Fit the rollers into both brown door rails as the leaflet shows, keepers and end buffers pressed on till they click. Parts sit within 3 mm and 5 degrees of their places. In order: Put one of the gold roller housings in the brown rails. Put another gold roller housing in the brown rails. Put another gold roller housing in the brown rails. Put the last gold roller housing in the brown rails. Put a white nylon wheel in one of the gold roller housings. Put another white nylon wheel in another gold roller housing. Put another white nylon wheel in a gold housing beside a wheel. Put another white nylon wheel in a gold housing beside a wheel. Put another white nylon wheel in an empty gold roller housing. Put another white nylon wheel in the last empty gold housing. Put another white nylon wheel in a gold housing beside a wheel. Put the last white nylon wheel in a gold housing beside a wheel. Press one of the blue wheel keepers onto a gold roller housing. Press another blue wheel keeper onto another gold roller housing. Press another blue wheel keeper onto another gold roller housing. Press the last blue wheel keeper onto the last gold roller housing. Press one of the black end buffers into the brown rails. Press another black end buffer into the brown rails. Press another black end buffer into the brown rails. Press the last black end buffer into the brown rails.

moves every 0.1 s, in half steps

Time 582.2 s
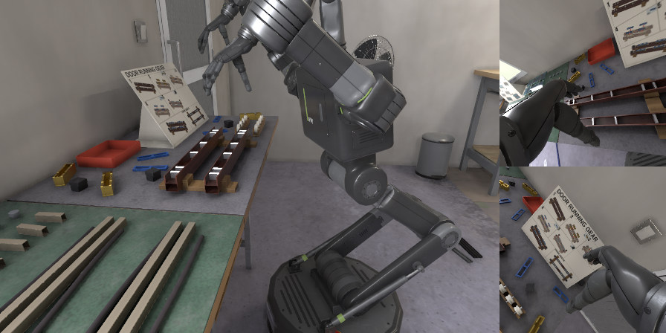C523 R467508586500600500402500478096t515488623i521606624m504606625r487607622l472604602e536517612 L486531469500600500598500522096t515512623i521394624m504394625r487393622l472396602e514490395

R502498498 L502498498
hold
L504502503505500497500
L509508507511498493500
L516514514518496486500e495510495
L523520521525496481500e495512493
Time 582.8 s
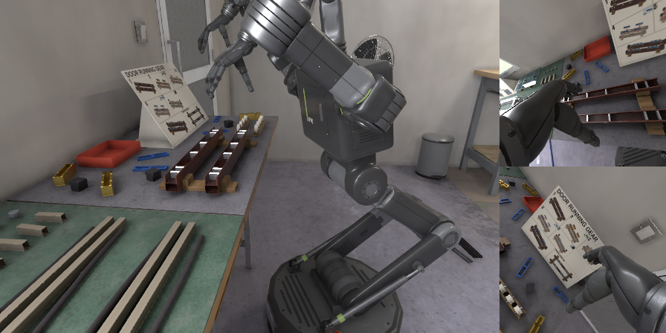C523 R467508586500600500402500478096t515488623i521606624m504606625r487607622l472604602e536517612 L488533472506599508597492523096t515512623i521394624m504394625r487393622l472396602e513492395

L528522530532494474500e493516491
L537524537539490469500e489524488
L544520544544484462500e488528484
L554514550551480452500e488532482
L557504552554476443500e489536480
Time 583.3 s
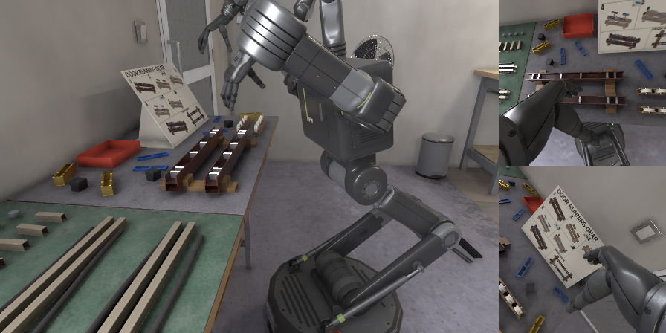C523 R467508586500600500402500478096t515488623i521606624m504606625r487607622l472604602e536517612 L497537483529587540588460525096t515512623i521394624m504394625r487393622l472396602e511497391

L563492555558470433500e489540478
L561476555559464425500e489546474
L559458555560458413500e490552472
L550440549558452403500e490552470
L532422543555448391500e494554473
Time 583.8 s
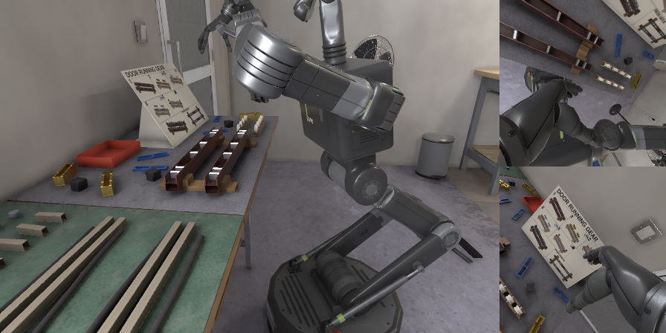C523 R467508586500600500402500478096t515488623i521606624m504606625r487607622l472604602e536517612 L513526499545520587526404508096t515512623i521394624m504394625r487393622l472396602e509508385

L512410532553446380500e496560469
L487404518550446372500e498566467
L459402502547448365500e502564468
L429406486544450357500
L403418471542452356500
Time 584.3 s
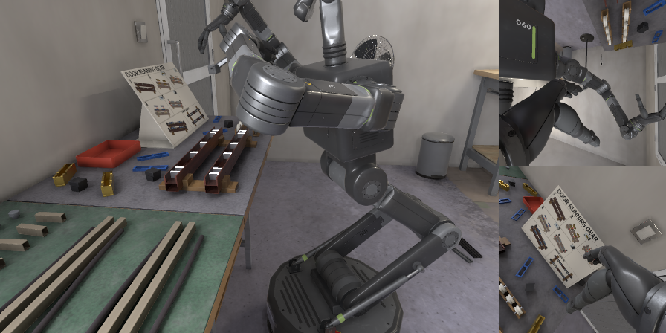C523 R467508586500600500402500478096t515488623i521606624m504606625r487607622l472604602e536517612 L502501502485461591432438462096t515512623i521394624m504394625r487393622l472396602e509522377

L383436454544452359500
L371456438543452365500
L365480423544454373500
L363498411543452381500
L366516399541448391500
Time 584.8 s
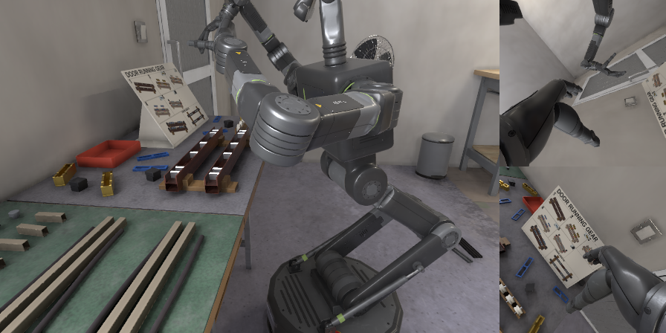C523 R467508586500600500402500478096t515488623i521606624m504606625r487607622l472604602e536517612 L467496484420489559442539428096t515512623i521394624m504394625r487393622l472396602e514533369

L380532389538446402500e528522470
L396546379537444408500
L412558373534444412500
L431566371531444418500
L453574374528446425500
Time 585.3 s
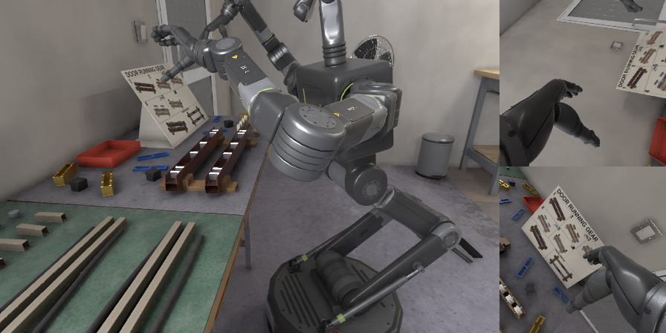C523 R467508586500600500402500478096t515488623i521606624m504606625r487607622l472604602e536517612 L444511453413543523521576438096t515512623i521394624m504394625r487393622l472396602e522536361

L471582375526444427500e532508474
L490584380522446430500e529508478
L507582388519450434500e529504480
L523580394519452438500e529500482
L536574402516454442500e529502482
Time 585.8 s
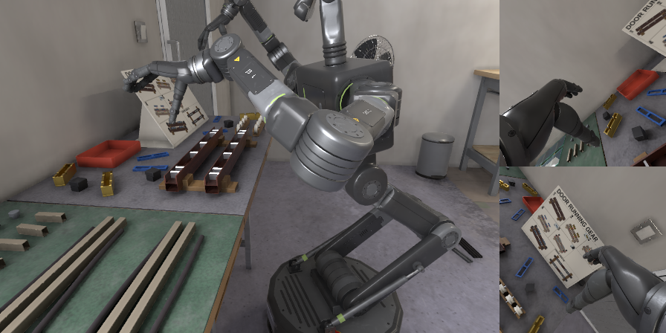C523 R467508586500600500402500478096t515488623i521606624m504606625r487607622l472604602e536517612 L446533425444583504579555474096t515512623i521394624m504394625r487393622l472396602e530538355

L544568413513458447500e524502485
R502496498 L549560424511460449500e522502485
L552554432508464455500
L553542441505468460500
L553536449503472464500
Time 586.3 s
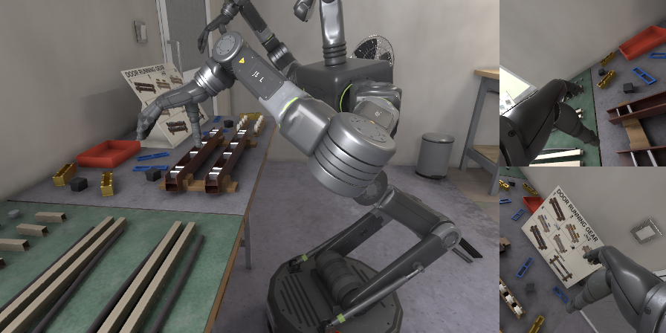C523 R467507586500600500402500478096t515488623i521606624m504606625r487607622l472604602e536517612 L459548408479598500598521506096t515512623i521394624m504394625r487393622l472396602e537539352

L548528456502476468500
L543524464502480474500
L536518471501484478500e509504495
L529512478500488484500e504506499
L520508485502492488500
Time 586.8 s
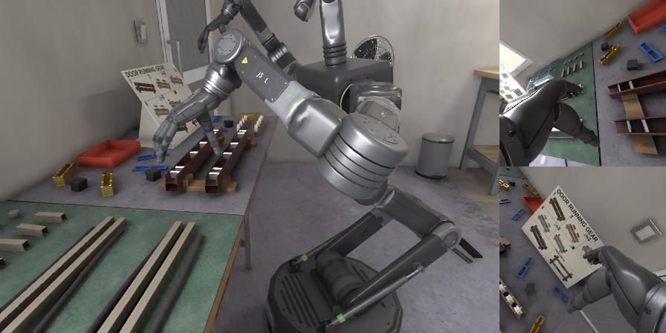C523 R467507586500600500402500478096t515488623i521606624m504606625r487607622l472604602e536517612 L468553401497600500598503520096t515512623i521394624m504394625r487393622l472396602e540539350

L513504492501496494500
L507502495
hold
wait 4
L502496498
hold
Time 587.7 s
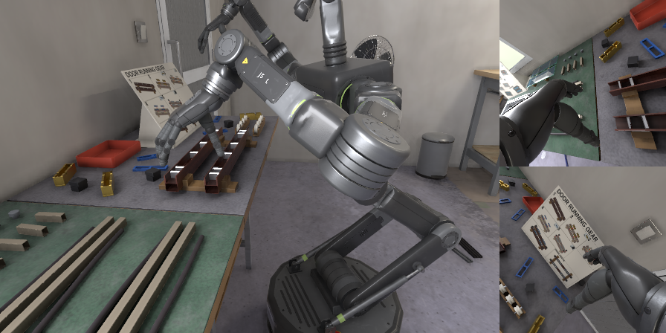C523 R467507586500600500402500478096t515488623i521606624m504606625r487607622l472604602e536517612 L470554400500600500598500522096t515512623i521394624m504394625r487393622l472396602e540539350

hold
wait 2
Lr500502501
Li501500500m501500500r500525500l501510505
Li502500500m502500500r501555484l504540505
Lr502560458l507562484
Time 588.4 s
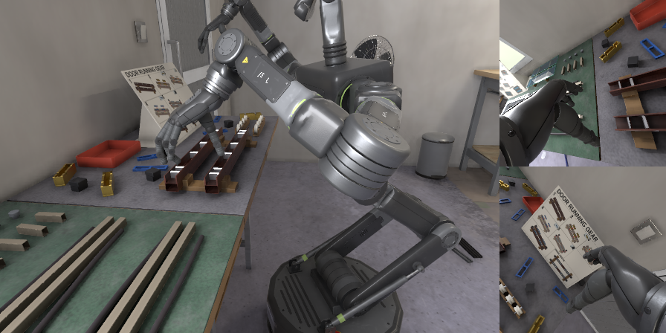C523 R467507586500600500402500478096t515488623i521606624m504606625r487607622l472604602e536517612 L470554400500600500598500522096t515512623i522395624m505394625r488421621l473409608e540539350

Li502500500r502539446l506553457
Lr501514461l503526456
Lr501502483l500503472
Lr501500495l500500493
L500500500t500497501i500506501m500503500l501499496
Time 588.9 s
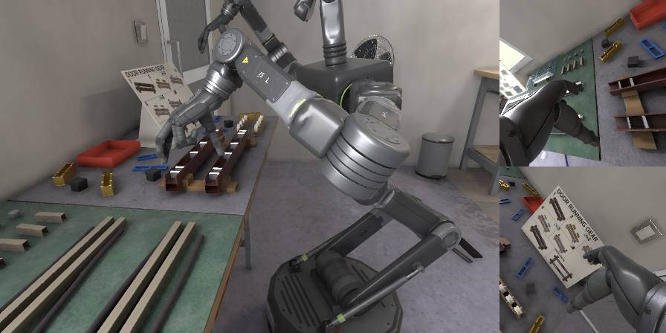C523 R467507586500600500402500478096t515488623i521606624m504606625r487607622l472604602e536517612 L470554400500600500598500522096t515512623i524395624m506394625r490460566l478462562e540539350

L487502504500498500500t500491501i500512501m500509500
L468506514t500489501i500514501m500512500
L444510525500496500500t500488500i500512500m500512500l500500499
L425514534500494500500t500489500i500511500m500512500
L410518538500492500500t500488500i500511500m500512500
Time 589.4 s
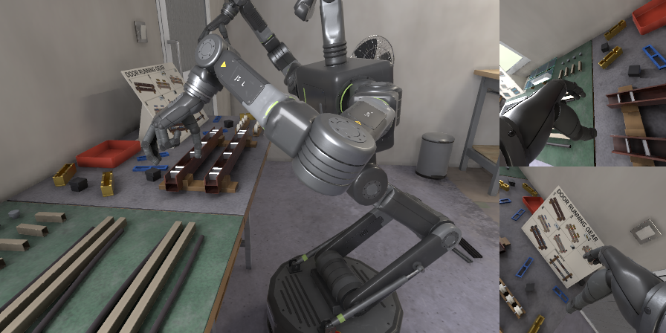C523 R467507586500600500402500478096t515488623i521606624m504606625r487607622l472604602e536517612 L458556405500600500597500525068t515496624i524415626m506411625r491460566l479461560e531539355

L405518542500492500500t500486500i500511500m500512500
L404518541500492500500t500488500i500511500m500512500
L404518541500494502500t500489500i500505500m501511500
L404518541500494502500t500497500i500505500m501505500e434494568
L405518542500492502500t500498500i500502500m500504500e440490570
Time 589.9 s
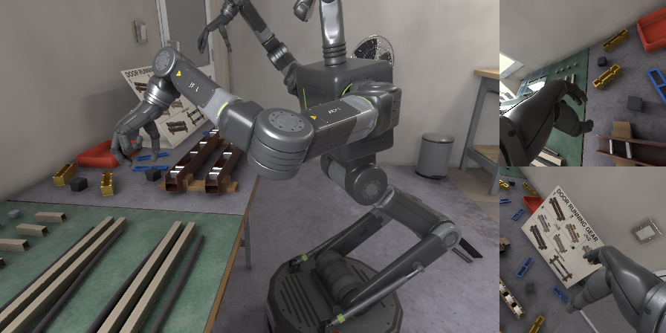C523 R467508586500600500402500478096t515488623i521606624m504606625r487607622l472604602e536517612 L434561415502600500595498530040t515481624i524427626m507426625r491460566l479461560e513540370

L403516543500492502500t500501500i500501500m500501500
L404516541500492502500t500492499i500504499m500505499r500500499l500500499
L408516540500494502500t500498500i500501500m500501500r499500500l501500500
L414516535499494504500t500494499i500503499m500503499l500500499
L438520526499496504500t500501500i500498500m500498500r500500501l500500501
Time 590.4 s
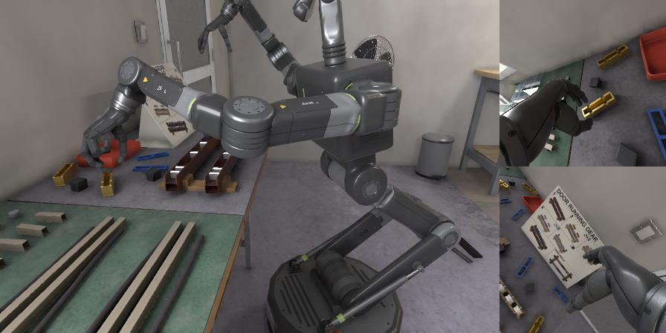C523 R466508586500600500402500478096t515488623i521606624m504606625r487607622l472604602e536517612 L411566425501600500593499536032t515477624i524430625m506430625r490460566l479461559e499538391

L459524517499496504500
L483524506m500498501
L496518499
hold
L502502498500500500500
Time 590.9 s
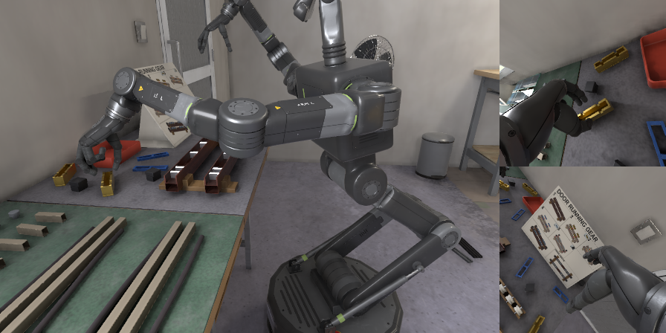C523 R467507586500600500402500478096t515488623i521606624m504606625r487607622l472604602e536517612 L407571427500600500593500537036t515478624i524428625m506427626r490460566l479461560e497540397

hold
hold
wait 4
L502498498
L502508498500500502500
L502518498
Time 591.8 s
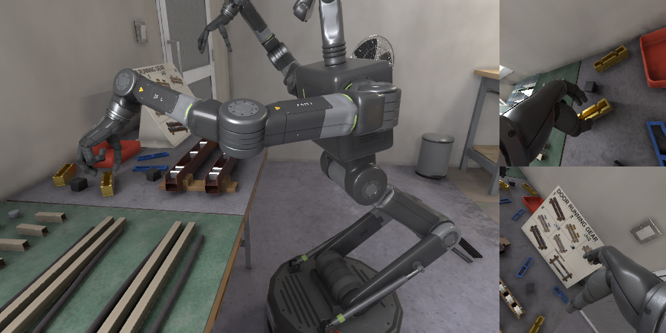C523 R467507586500600500402500478096t515488623i521606624m504606625r487607622l472604602e536517612 L407572427500600500593500537036t515478624i524428625m506427626r490460566l479461560e497540397

L503524496
L500524498t500498501i500502501m500503500
L500520498t500496501i500504501m500506500
L502516500t500496500i500505500
Lt500494500i500507500m500506500
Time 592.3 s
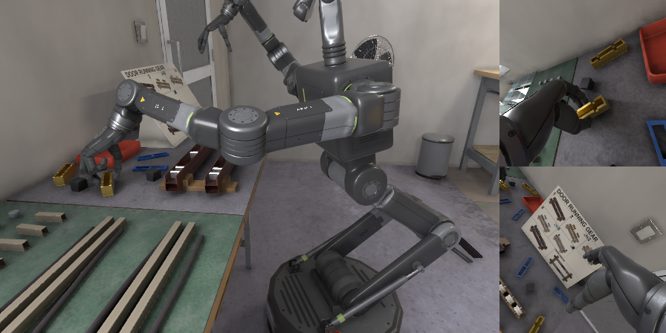C523 R467508586500600500402500478096t515488623i521606624m504606625r487607622l472604602e536517612 L407578427500600500593500537027t515475625i524432626m506433626r490460566l479461560e498543396

Lt500494500i500507500m500506500
Li500506500m500506500
Lt500499499i500502499m500502499
Lt500491497i499505498m500504498r500500499l500500499
L502498498t501482494i499508497m499507496r500500497l501500497
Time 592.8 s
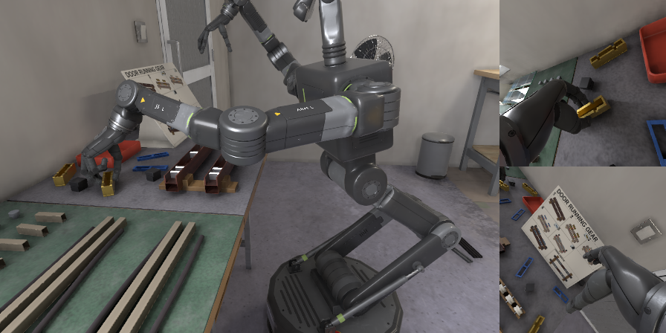C523 R467508586500600500402500478096t515488623i521606624m504606625r487607622l472604602e536517612 L407578427500600500593500537021t515472624i524437625m507436626r490460566l478461560e498544396

Lt502477493i498511497m499510496
L502494498r500500497
L504480499r500500497l501500497
L510466501500502500500
L535454509500510502500m500510496r500500497e510480473
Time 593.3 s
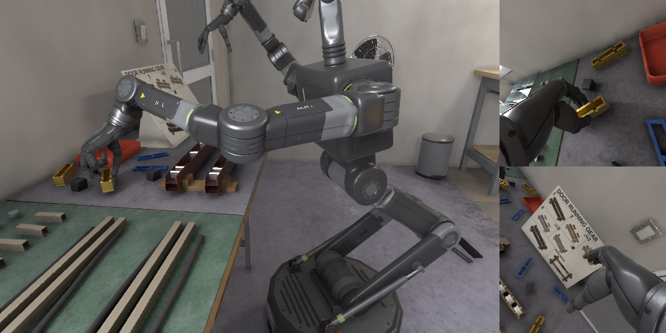C523 R466507586500600500402500478096t515488623i521606624m504606625r487607622l472604602e536517612 L408574427500600500593500536019t515471624i523437626m506436625r491460561l480461555e498542396

L562454519500520500500i499511496r500500497l500500498e521484450
L588458524500526500500
L599466528502530498500r500499497l500500498
L603470530502532498500
L603470530500532498500
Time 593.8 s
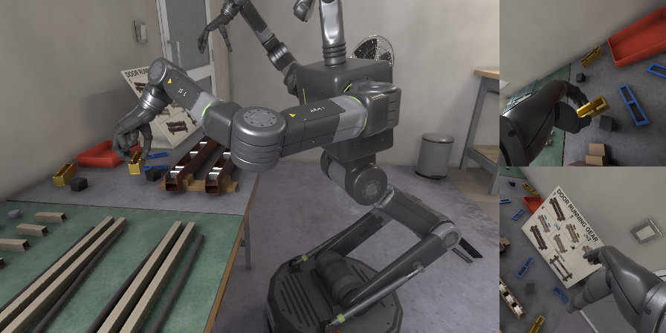C523 R467507586500600500402500478096t515488623i521606624m504606625r487607622l472604602e536517612 L429565434499600500599501514019t515471624i524437625m507436625r491459557l479461553e504541382

L605468532500532498500r499499499l500499499
L603470530500532498500e525492463
L599470530500530498500
L593474527500528498500r500499499l500499499
L576488522500524498500
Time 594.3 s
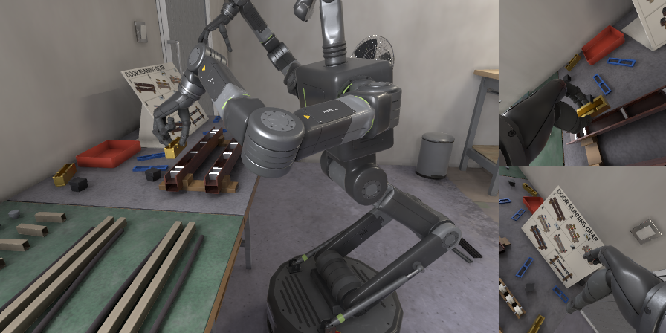C523 R467507586500600500402500478096t515488623i521606624m504606625r487607622l472604602e536517612 L452559442499600499599501489019t515471624i524437625m507436625r490458556l478459551e510540374

L552504515500516498500
L527514508500508498500
L512516502
hold
L502502498
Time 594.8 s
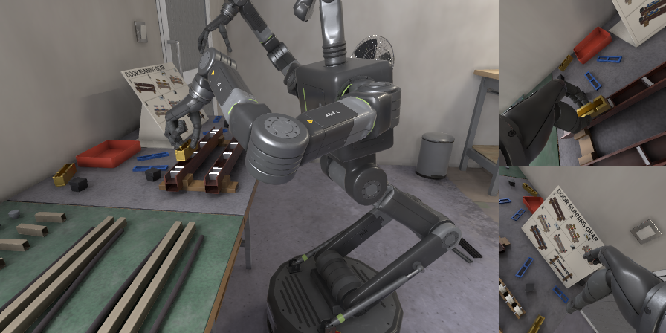C523 R467508586500600500402500478096t515488623i521606624m504606625r487607622l472604602e536517612 L457562443500600499599500484019t515471624i524437625m507436625r490458556l478459551e512543372

hold
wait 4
L500500498
L500502498499498504500
L502504498502496512500
L506504497504498519500
